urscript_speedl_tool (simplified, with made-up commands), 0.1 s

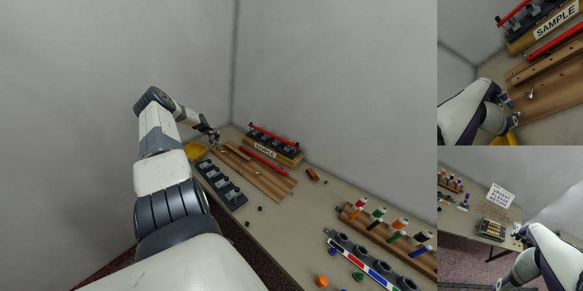R 461 174 -431, 0 100 0, 92 0 40, 96, tips 15 -12 123, 21 106 124, 4 106 125, -13 107 122, -28 104 102. L -26 544 757, 0 100 -1, -66 -1 -75, 4, tips 16 -33 123, 16 -60 124, 6 -44 73, -10 -40 65, -21 -39 59. Base. Head 67 36. Camera 608, 0 59 81, 100 0 0

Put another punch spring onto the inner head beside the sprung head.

right: speedl(in_tool([0.000, 0.000, 0.000, 0.00, 0.00, 0.00]), a=5)
right: rq_move(0)
right: set_thumb([0.000, 0.000, 0.000])
right: set_index([0.000, 0.000, 0.000])
right: set_middle([0.000, 0.000, 0.000])
right: set_ring([0.000, 0.000, 0.000])
right: set_little([0.000, 0.000, 0.000])
left: speedl(in_tool([-0.018, -0.013, 0.034, 0.02, -0.01, -0.08]), a=5)
left: rq_move(223)
left: set_thumb([0.000, 0.000, 0.000])
left: set_index([0.000, 0.000, 0.000])
left: set_middle([0.000, 0.000, 0.000])
left: set_ring([-0.002, 0.002, 0.011])
left: set_little([0.000, 0.000, 0.000])
set_base([0.000, 0.000, 0.00])
set_head([0.00, 0.00])
